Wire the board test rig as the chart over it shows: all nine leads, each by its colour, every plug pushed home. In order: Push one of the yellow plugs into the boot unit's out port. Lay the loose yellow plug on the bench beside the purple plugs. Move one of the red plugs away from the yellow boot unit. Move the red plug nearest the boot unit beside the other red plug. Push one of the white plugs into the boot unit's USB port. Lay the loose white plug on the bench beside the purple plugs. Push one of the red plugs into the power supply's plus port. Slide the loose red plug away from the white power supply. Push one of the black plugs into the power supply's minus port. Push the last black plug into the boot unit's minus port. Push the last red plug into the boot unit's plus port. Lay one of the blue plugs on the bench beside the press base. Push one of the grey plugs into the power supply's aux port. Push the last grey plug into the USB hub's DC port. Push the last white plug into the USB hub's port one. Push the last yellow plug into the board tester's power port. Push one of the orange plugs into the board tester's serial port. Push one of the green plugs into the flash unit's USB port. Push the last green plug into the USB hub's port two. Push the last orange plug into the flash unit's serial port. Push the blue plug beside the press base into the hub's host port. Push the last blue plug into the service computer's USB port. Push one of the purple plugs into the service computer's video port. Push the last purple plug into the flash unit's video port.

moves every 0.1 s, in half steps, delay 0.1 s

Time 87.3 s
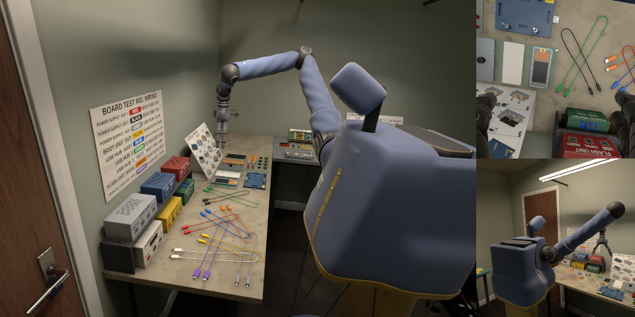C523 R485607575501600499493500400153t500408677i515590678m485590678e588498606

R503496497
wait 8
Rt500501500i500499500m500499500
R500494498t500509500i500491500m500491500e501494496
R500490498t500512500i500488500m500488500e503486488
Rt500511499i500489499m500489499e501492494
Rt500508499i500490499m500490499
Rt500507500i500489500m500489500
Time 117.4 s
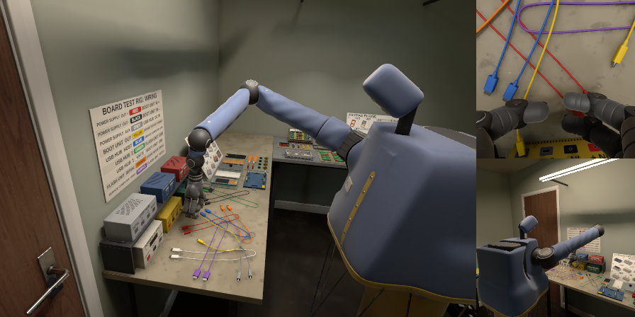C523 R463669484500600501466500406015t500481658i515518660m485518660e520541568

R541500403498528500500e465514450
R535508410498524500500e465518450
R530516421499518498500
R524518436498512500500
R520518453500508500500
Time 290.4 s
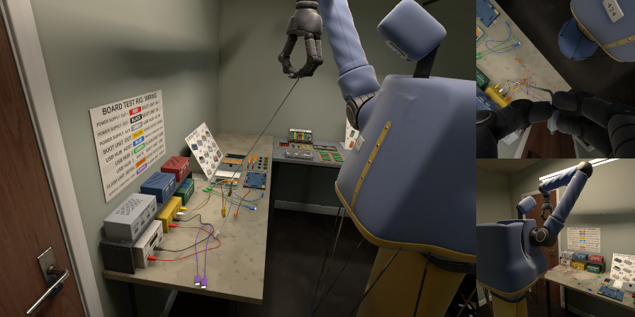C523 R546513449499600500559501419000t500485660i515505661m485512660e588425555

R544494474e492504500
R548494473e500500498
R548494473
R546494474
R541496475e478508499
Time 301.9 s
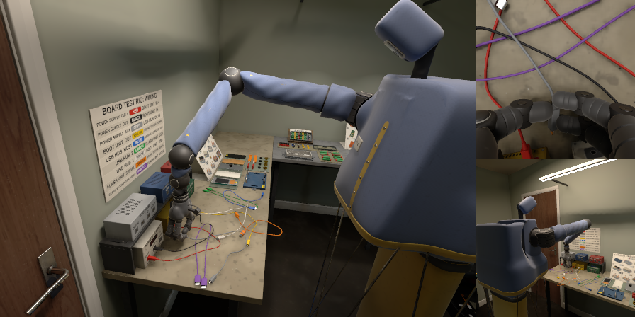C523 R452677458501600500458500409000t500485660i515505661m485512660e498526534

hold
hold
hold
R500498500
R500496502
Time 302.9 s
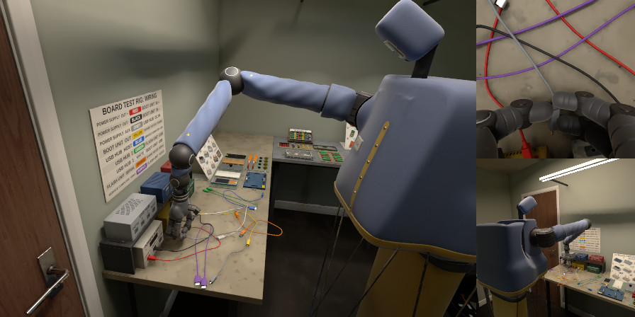C523 R451677459500600500458500409000t500485660i515505661m485512660e498525534

R502532499e497554505
R500522500e497530497
R503510497502500500500t500514491i500491493m500491495
Rt500503496i500504497m500500498
Rt500495499i500512499m500506500
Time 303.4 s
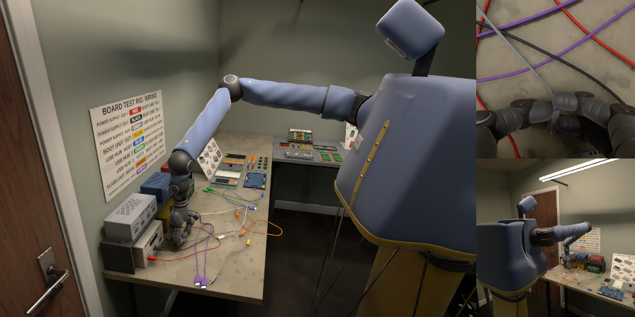C523 R451683459500600500458500409000t500485660i515505661m485512660e497533535

Rt500494500i500513500m500507501
Rt500493501i500511501m500507502
Rt500496500i500505500m500503501
Rt500499500i500501500
R502492499t500501500
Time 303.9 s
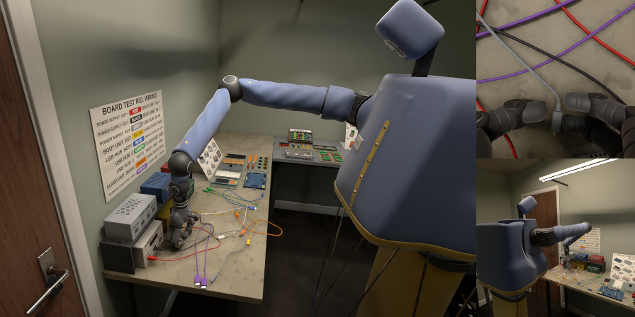C523 R451684459500600501458501409018t500479659i515519660m485519660e497534535

R502474499
R502454499
R502450499m500499500
R502458499
R500476498
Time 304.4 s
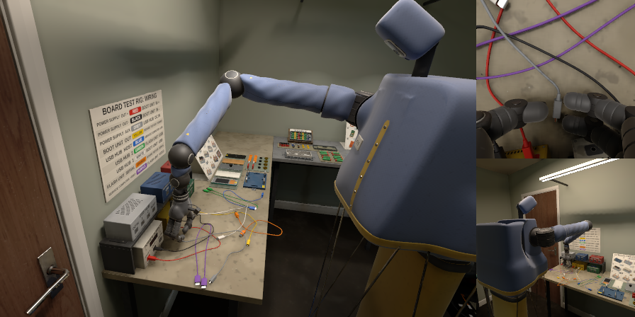C523 R452675459500600500458500409017t500480659i515519660m485519660e498529537

R500490498
hold
hold
R499514496500506500500e497516495
R495528495500510500500e494528490
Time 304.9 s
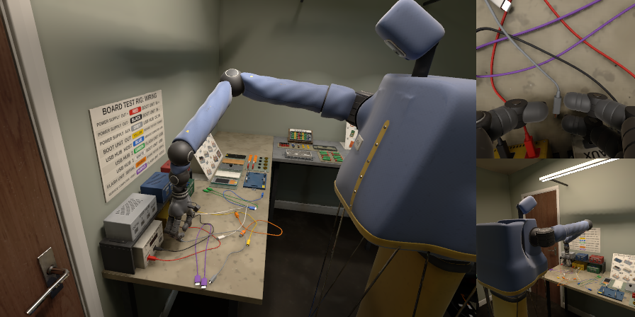C523 R451674459500600500458501409016t500480659i515519660m485518660e498528537

R497532495e494528490
R499526498e496522493
R502524499e498522500
R502516499e498518500
R502510499e498514500
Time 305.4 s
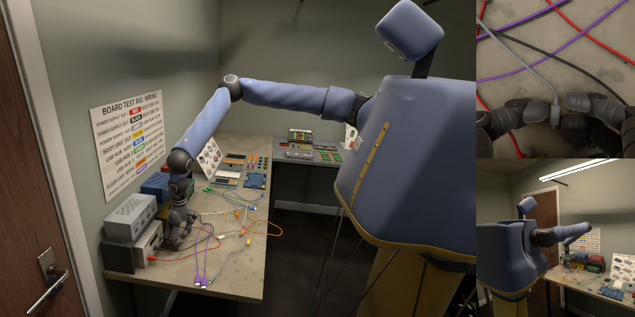C523 R450682458501600500454501411016t500480659i515519660m485518660e497533535

R500506498e499508498
hold
hold
hold
hold
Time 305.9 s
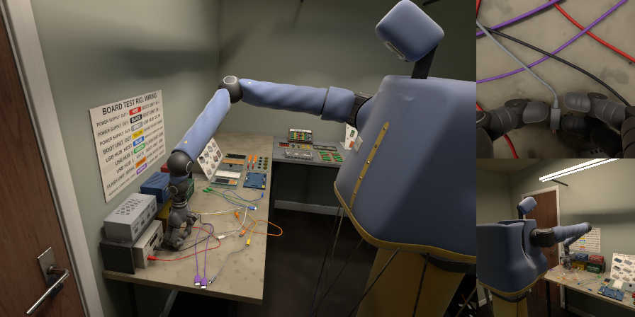C523 R450684458500600500454500411016t500480659i515519660m485518660e497535535

hold
R503498497t500504500i500496500m500496500
Rt500505500i500495500m500495500
Ri500495500m500495500
Rt500504500i500495500m500495500
Rt500499500i500495500m500500499
Ri500495500m500501500
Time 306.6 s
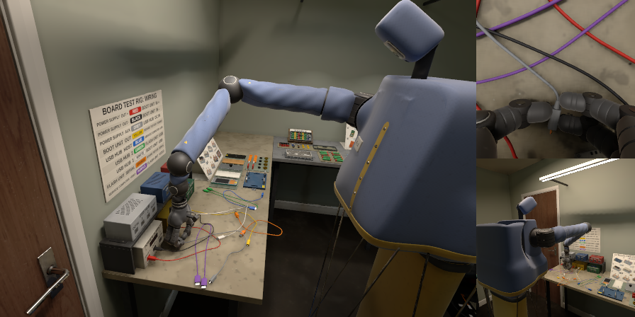C523 R451684458500600500454501411007t500484659i515513660m485514661e497535534

Rt500503498i500497498m500496498
Rt500511494i500494496m500490496
Rt500516490i500490493m500486493
Rt500517489i500488492m500485492
Ri500488493
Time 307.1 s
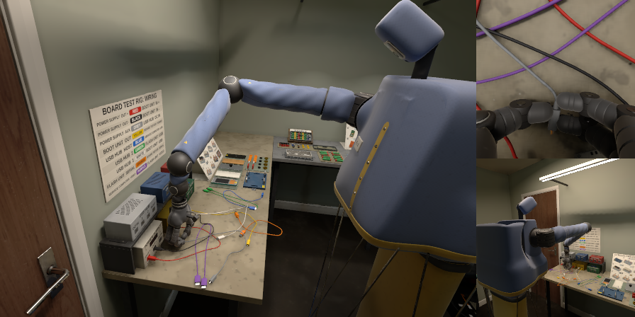C523 R451684458500600500454501411004t500485658i515510659m485512660e497535534

hold
R502494499
R502488499
R500480498
R500474498
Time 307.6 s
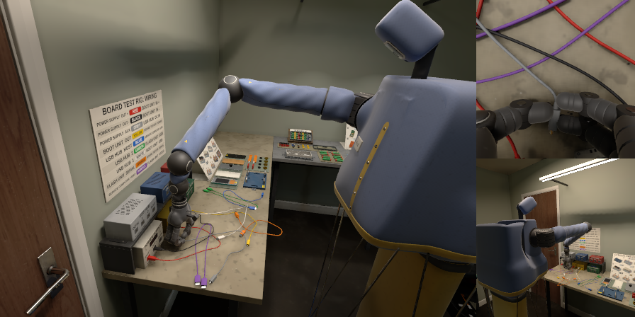C523 R451682458500600500454500411003t500486658i515510659m485512660e497534535

R502470499
R502468499
R502468499
R502480499
hold
